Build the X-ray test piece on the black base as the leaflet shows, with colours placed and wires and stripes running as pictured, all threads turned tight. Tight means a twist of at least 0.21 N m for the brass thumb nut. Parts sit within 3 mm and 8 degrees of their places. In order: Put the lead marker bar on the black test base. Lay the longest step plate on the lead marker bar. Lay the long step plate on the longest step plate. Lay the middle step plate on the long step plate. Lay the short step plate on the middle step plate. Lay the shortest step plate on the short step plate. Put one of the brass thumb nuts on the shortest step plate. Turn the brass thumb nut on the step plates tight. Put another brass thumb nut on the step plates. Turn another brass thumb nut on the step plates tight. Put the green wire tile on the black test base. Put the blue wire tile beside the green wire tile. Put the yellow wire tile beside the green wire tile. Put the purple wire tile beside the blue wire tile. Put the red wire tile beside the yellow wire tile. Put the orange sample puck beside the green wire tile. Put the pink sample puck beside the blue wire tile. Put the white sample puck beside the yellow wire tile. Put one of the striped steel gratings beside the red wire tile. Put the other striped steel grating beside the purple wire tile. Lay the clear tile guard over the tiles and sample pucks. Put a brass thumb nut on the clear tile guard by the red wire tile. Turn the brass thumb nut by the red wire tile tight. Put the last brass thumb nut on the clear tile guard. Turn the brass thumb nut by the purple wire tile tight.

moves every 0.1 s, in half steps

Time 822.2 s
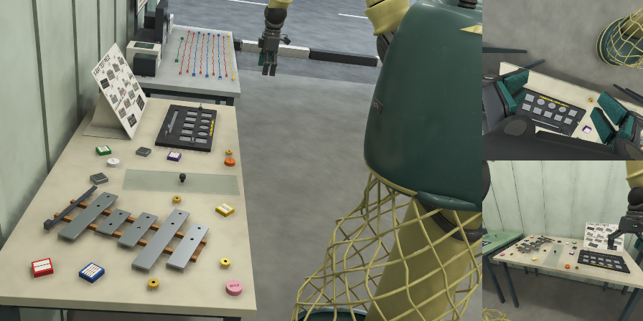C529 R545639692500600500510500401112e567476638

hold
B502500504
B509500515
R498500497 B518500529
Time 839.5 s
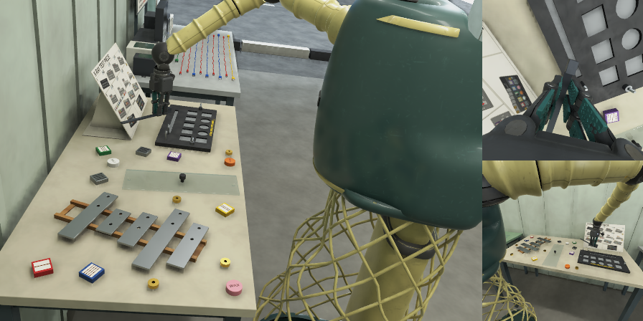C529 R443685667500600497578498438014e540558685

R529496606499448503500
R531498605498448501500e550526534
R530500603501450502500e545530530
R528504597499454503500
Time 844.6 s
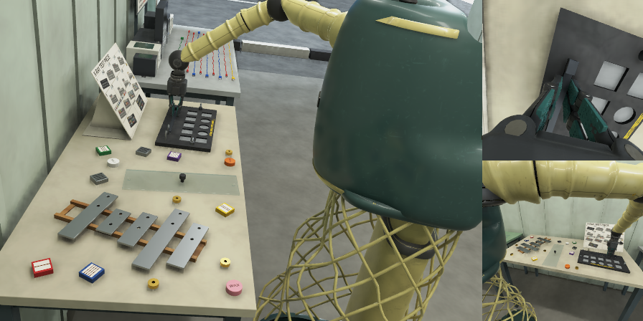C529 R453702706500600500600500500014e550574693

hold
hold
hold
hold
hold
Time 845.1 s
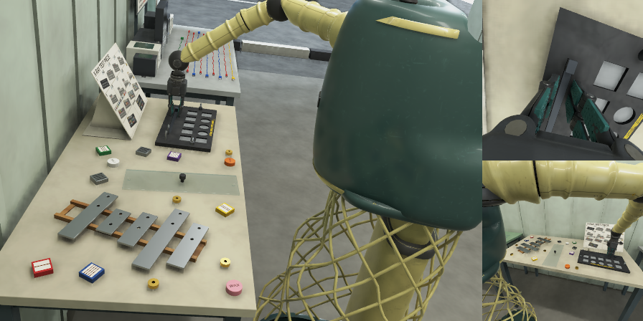C529 R453703706500600501600500500024e549574693

R501488497
R501472497
R500450490
R501434477500502500503
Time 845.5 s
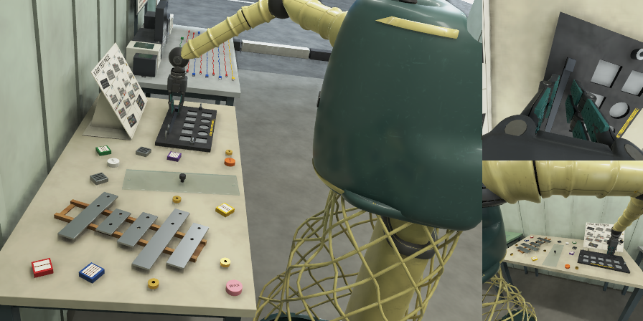C529 R453697706500600501600500500024e551570694

R506434455e524462510
R508446434500502500500
R509468414500504500500
R511486400499504498504e497472495
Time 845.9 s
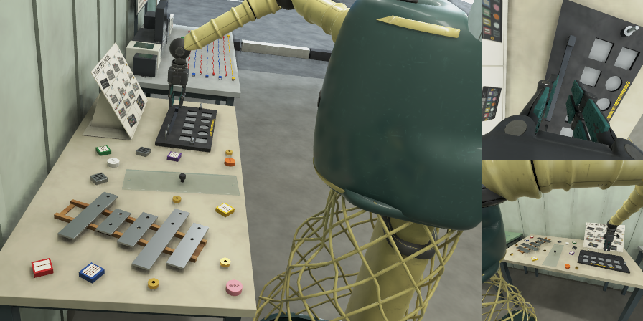C529 R455686693499600501600501498027e555562695

R511494393499504498500e491484494
R513498392499504498500
R515500391499504498500
R513498392500504500504e474480484
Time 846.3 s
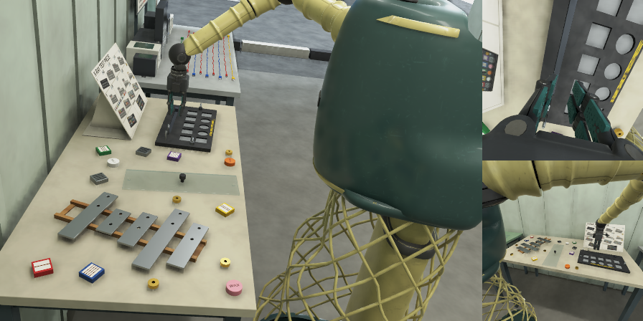C529 R457686673500600501600500495031e552557693

R510498391498504501500e474484484
R512500390497504499500e470488482
R513500392499504498503e465488478
R513498392499504498505e460488474
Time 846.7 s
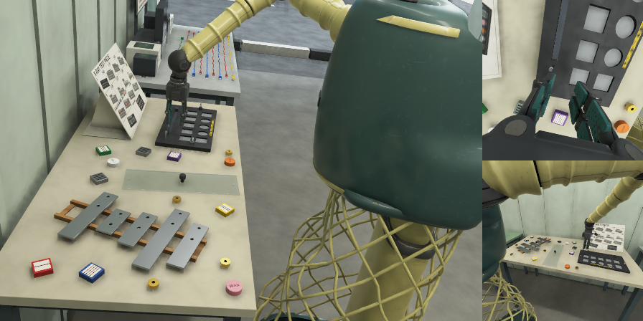C529 R460686646500600501600500492038e545554688

R511498393500504500500e459488472
R513498392500504500500e453492467
R513500392497504499500e450490462
R511500393497506499505e452490462
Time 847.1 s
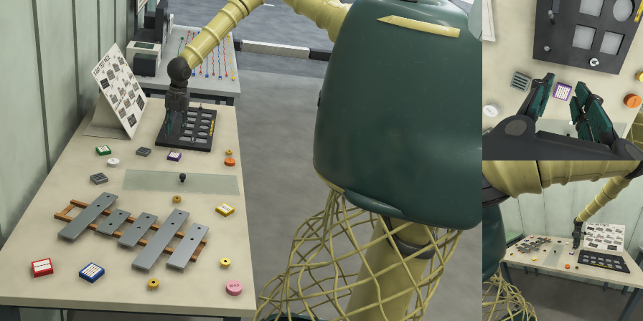C529 R463686623500600501599500489040e535551681

R511498393e450492459
R513498392500504500500e447496454
R513500392500504500500e443498449
R513500392500504500504e445500448
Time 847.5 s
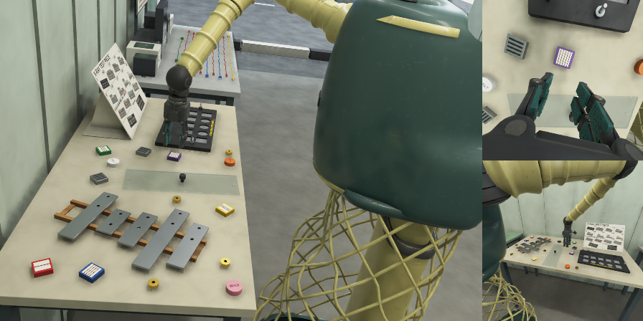C529 R466686600500600501599500485045e523550671

R511498393498504501500e447496444
R514500393499504498500e446502442
R514498393499504498500e447506440
R513498392498504501505e448504434
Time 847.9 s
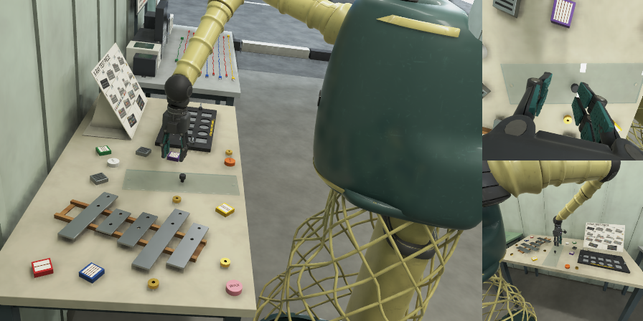C529 R469685577500600501598500482049e511550658

R513500392498504501500e447506427
R511498393500504500500e449504426
R512500394500504500500e452510426
R511500393500504500505e455512427
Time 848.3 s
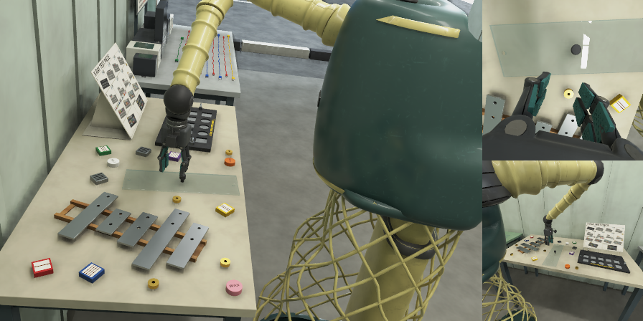C529 R472685553500600501598501479054e500551641

R511500393497504499500e458514425
R513500392497504499500e460510416
R514500393500504500500e462512417
R512500394500504500504e466516414
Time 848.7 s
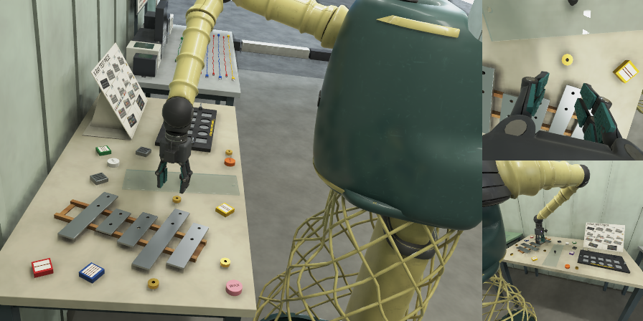C529 R475686530500600501597500476059e491554623

R512502397498504501500e471516418
R512504404498504501500e475518425
R510510426
R507518449500502500500
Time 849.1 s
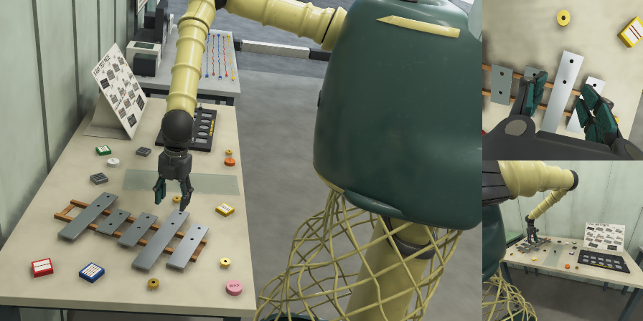C529 R477687510500600500596500473063e486557606

R504522473
R502518489
R501510497
hold
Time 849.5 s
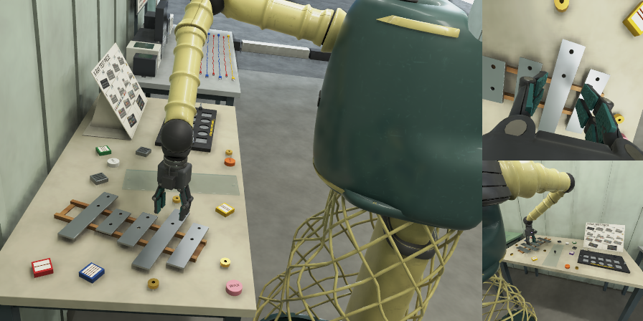C529 R478691506500600501596500472063e484560602

hold
R500500500
hold
R499502503
R499502503
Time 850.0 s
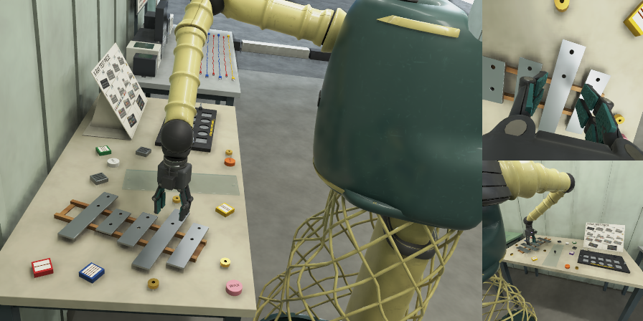C529 R478691507500600500596500473063e484560602

hold
hold
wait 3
R500516500e498518501
R500534500
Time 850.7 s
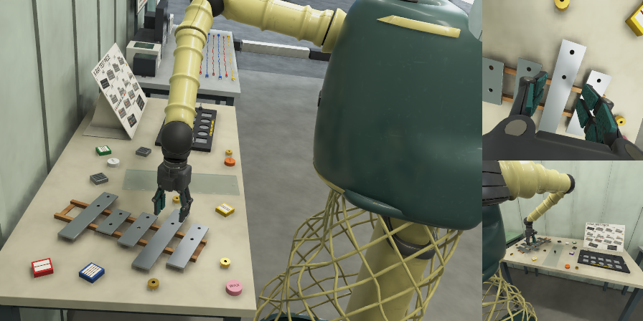C529 R478693507500600500596500472063e484562602

R500546500
R500546500
R502540499e497534495
R502526499e498524501
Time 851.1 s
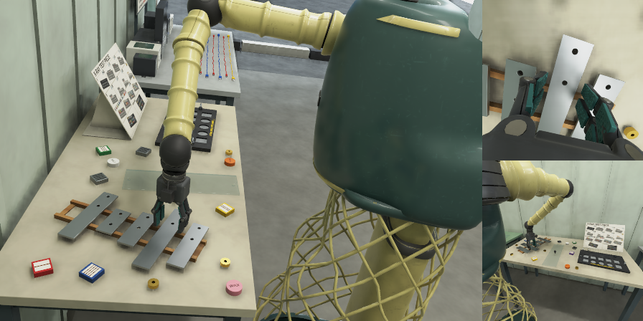C529 R477702507500600500596500472063e483568600

R501514502e500512500
R500504500e500502500
hold
hold
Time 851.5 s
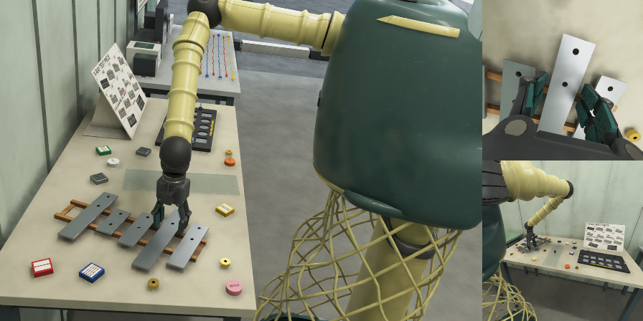C529 R477703507500600500596500472063e483570600

hold
R500500500500500500475
hold
hold
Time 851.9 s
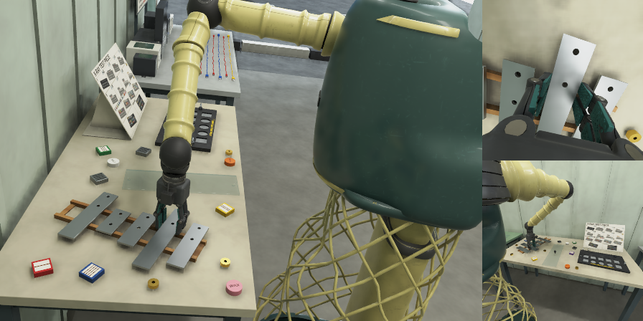C529 R477703507500600500596500472050e483570600

hold
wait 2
R500488500
R500470500
R499444506498504501500
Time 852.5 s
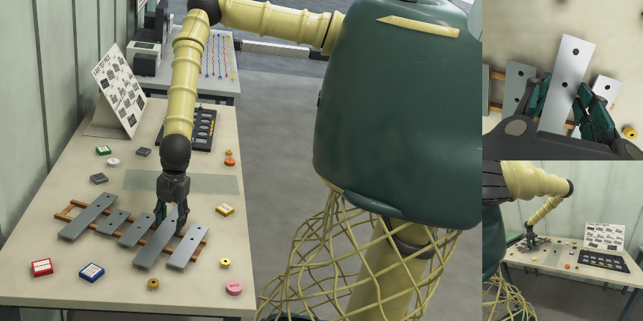C529 R477701507500600501596500472050e483568600

R499422516498510501500e512448538
R493422536497520499500
R490436560497532499500
R486458582497544499500e528464583
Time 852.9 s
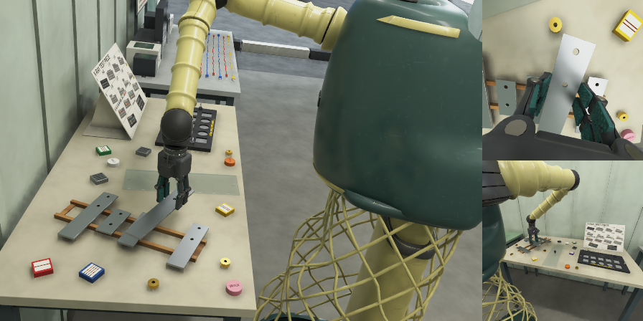C529 R476686517500600501589500455050e486557610

R485478598498554501500e533478594
R484492608498558501500e537488596
R484494611498558501500e540490594
R483496609500558500500e541494588
